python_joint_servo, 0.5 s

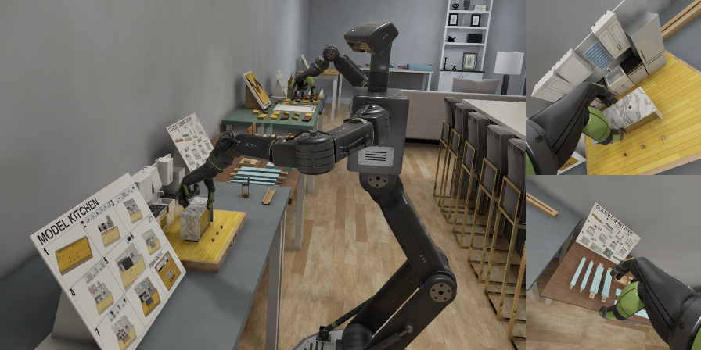R joints 114 106 -71 116 90 -95 18, 301 -498 318, 1 -1 -100, 98 -17 1, 67, tips 15 5 125, 24 88 126, 6 88 125, -10 40 66, -22 39 59. L joints 79 66 -87 105 57 -57 49, 531 313 91, 1 -1 -100, -100 0 -1, 53, tips 15 -12 124, 23 -80 125, 6 -80 125, -10 -43 56, -22 -42 51. Torso joints 449. Base. Camera 131 1687 598, 14 -95 -28, -99 -16 4
right.servo_j([1.997, 1.846, -1.242, 2.026, 1.566, -1.666, 0.320])
right.gripper.move(0.067)
right.move_thumb(0.015, 0.005, 0.125)
right.move_index(0.024, 0.088, 0.126)
right.move_middle(0.006, 0.088, 0.125)
right.move_ring(-0.010, 0.040, 0.066)
right.move_little(-0.022, 0.039, 0.059)
left.servo_j([1.385, 1.153, -1.515, 1.836, 1.000, -0.987, 0.850])
left.gripper.move(0.053)
left.move_thumb(0.015, -0.012, 0.124)
left.move_index(0.023, -0.080, 0.125)
left.move_middle(0.006, -0.080, 0.125)
left.move_ring(-0.010, -0.043, 0.056)
left.move_little(-0.022, -0.042, 0.051)
torso.move(0.449)
base.move(0.000, 0.000, 0.000)

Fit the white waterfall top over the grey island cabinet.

right.gripper.move(0.068)
right.move_ring(-0.010, 0.040, 0.065)
right.move_little(-0.021, 0.039, 0.059)
left.servo_j([1.370, 1.151, -1.518, 1.831, 0.985, -0.973, 0.858])
left.gripper.move(0.038)
left.move_thumb(0.016, -0.035, 0.121)
left.move_index(0.023, -0.069, 0.124)
left.move_middle(0.006, -0.070, 0.123)
left.move_ring(-0.010, -0.044, 0.055)
left.move_little(-0.021, -0.041, 0.051)
